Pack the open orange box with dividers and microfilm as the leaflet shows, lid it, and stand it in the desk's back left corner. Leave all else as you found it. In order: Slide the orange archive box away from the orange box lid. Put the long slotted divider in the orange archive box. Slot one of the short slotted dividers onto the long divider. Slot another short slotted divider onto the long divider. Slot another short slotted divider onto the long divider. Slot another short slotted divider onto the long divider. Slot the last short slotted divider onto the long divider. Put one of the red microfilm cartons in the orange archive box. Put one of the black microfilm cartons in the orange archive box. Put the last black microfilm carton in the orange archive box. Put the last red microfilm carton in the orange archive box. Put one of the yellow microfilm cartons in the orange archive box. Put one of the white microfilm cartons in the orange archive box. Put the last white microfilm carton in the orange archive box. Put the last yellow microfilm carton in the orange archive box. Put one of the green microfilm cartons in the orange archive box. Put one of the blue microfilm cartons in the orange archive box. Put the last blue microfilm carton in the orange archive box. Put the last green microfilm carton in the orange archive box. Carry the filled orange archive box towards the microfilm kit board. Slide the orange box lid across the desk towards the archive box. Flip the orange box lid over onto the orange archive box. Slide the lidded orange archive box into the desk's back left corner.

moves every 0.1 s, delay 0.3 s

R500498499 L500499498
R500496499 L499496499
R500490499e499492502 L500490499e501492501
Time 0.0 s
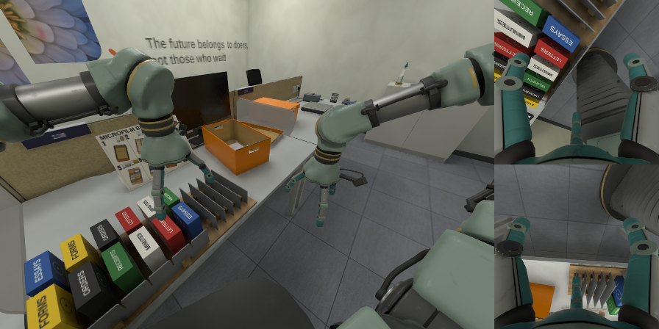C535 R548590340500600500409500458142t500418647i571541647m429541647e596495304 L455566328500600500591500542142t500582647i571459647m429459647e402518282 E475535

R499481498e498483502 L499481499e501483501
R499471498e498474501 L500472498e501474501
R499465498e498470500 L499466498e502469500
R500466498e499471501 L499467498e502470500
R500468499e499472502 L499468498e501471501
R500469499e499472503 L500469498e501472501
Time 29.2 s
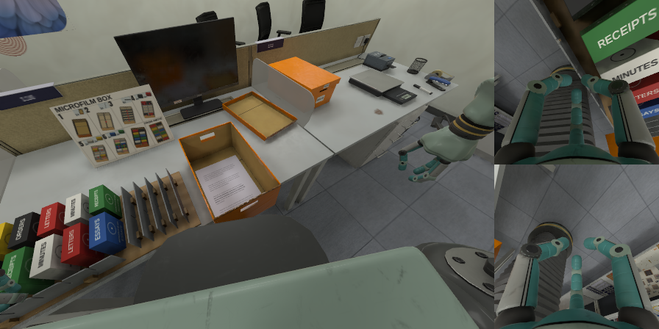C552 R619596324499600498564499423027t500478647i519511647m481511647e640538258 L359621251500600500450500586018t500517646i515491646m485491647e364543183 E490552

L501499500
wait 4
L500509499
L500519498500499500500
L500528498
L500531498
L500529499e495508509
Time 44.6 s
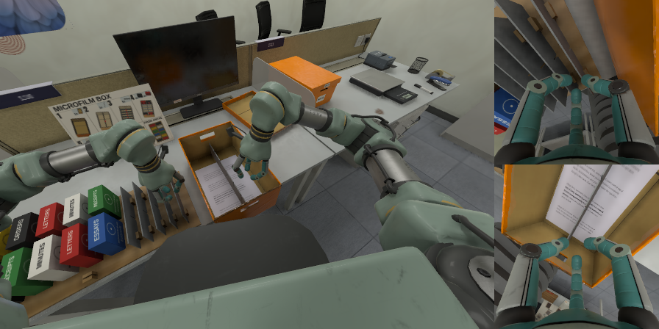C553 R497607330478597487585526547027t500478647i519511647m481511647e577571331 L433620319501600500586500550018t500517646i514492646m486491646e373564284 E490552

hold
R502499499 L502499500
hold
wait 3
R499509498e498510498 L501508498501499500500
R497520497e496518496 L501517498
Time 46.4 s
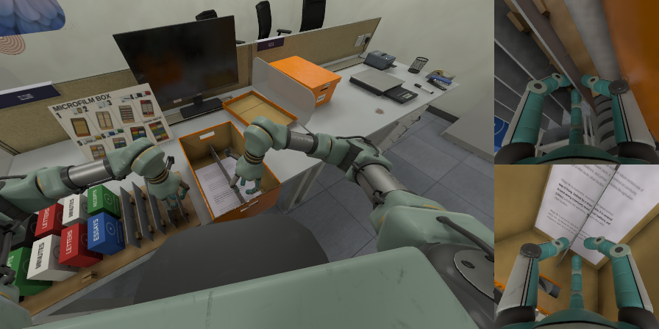C553 R493629328478597488585526547027t500478647i519511647m481511647e575585327 L434633319501600500586499551018t500517646i514492646m486491646e373572283 E490552

hold
hold
hold
Rt500505500i496498500m504498500 Lt500496500i497502500m503502500
Rt500506500i496497500m504497500 Li496502500m504503500
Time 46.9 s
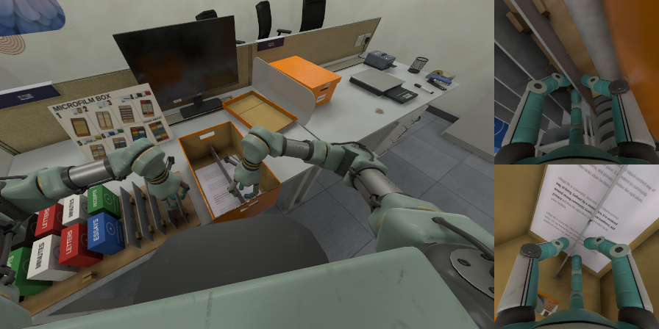C552 R491635327477597488585526547027t500478647i519511647m481511647e574589325 L434633319501600500586499551018t500517646i514492646m486491646e374572283 E490552

Rt500506500i495497500m505497500 Lt500495500
Rt500503499i497498499m503498499 Lt500495500i496502500m504503500
Rt500508496i491495495m509495495 Lt500496500i496502500m504502500
Rt500503498i496498498m504498498 Lt500495500i496502500m504502500
Rt500507497i492495496m508495496 Lt500501500i500501500m505503500
Rt500509496i489494494m511493494 Lm505504500
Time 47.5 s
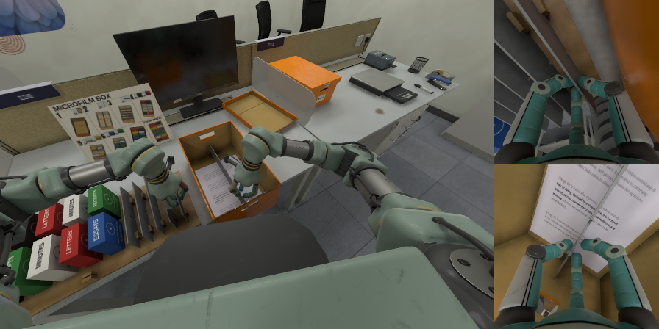C552 R491635327477597488585526547015t500484646i514508646m486508646e574589325 L434633319501600500586499551008t500511647i510494647m490494647e373572283 E490552

Rt500511495i487492492m513492492 Lt500495498i495503497m504503497
Rt500509496i491494494m509494494 Lt500488495i487507493m511507492
Rt500507497i494495496m506496496 Lt500483491i481511487m517511486
Rt500504498i497497498m504497498 Lt500483490i481512486m519513485
Rt500503499i499498500m501498500 L501497499i482512487
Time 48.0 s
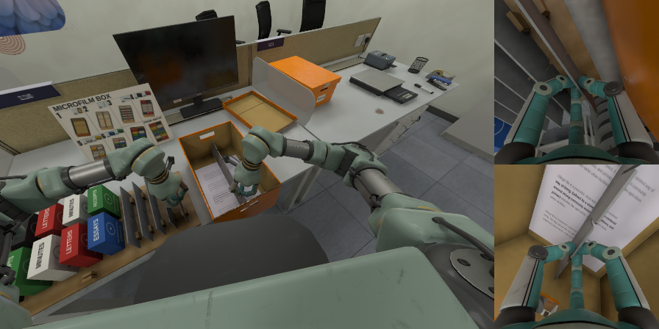C552 R491635327477597488585526547001t500490644i506505643m494504643e574589325 L434633319501600500586499551003t500511647i508495646m494495647e373572283 E490552

Rt500501500i501499501m499499501 L501489499t500484491
Ri503499501m498499501 L501479499
Rt500500499i503500501m497500501 L500465499
Rt500499500i504500501 L500454499
Rm496501501 L500441499e499469508
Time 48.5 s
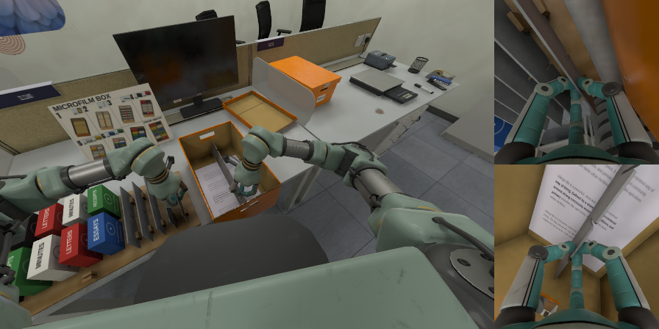C553 R491635327477597488585526547003t500489645i507505644m493505644e574589325 L434632319501600500586499551000t500509646i506495645m495495646e373572283 E490552

Rt500500501i502501501m498501501 L501431499
Rt500501500i500500501m500501500 L501424499
Ri498500500m502499500 L501423500
Ri499499500m501500500 L504431506499504501500
L506443513499509501500
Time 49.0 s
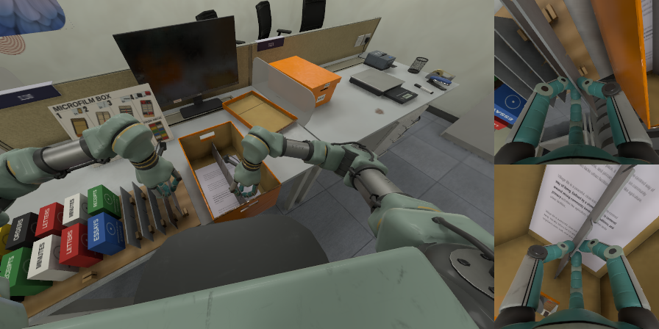C553 R491635327477597488585526547009t500487646i511506645m489506645e574589325 L434613319501600501586499551000t500509646i506495645m495495646e372562285 E490552

Ri501500500 L509460521499516500500
Rm499500500 L511476526500521500500
L512488531500525500500
L514494536500526500500
Rt500500501 L516497544501527500500
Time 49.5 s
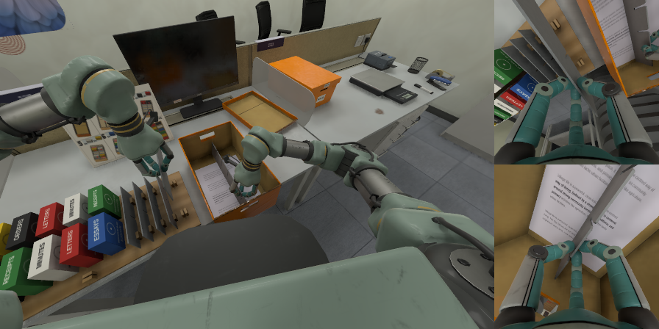C552 R491635327477597488585526547008t500488646i510506646m490506645e574589325 L435591324500600500591500543000t500509646i506495645m495495646e375546289 E490552

Rm499500501 L518499549501527500500
Rt500498501i501501501m499501501 L518500548501527500500e532493526
L516500542501527500500e530494523
L514499535501527500500e529495521
Rt500499500i502501501m499501501 L512499530501527500500
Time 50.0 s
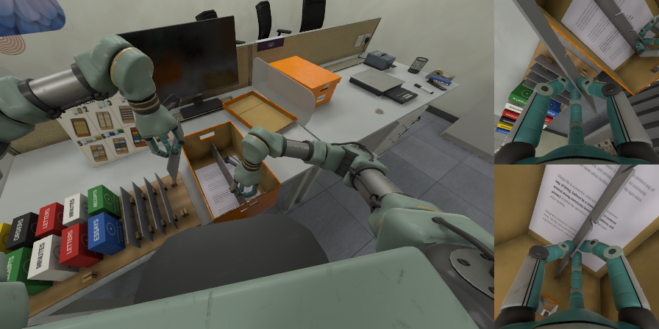C553 R491635327477597488585526547009t500488647i510506646m489506646e574589325 L441589339501600500600500509000t500509646i506495645m495495646e383540297 E490552

Rm499501500 L511499528501527500500
Ri501500500 L511499528501527500500
Rm499500500 L511499529501528500500
L511499530501528500500
L512500530500528500500
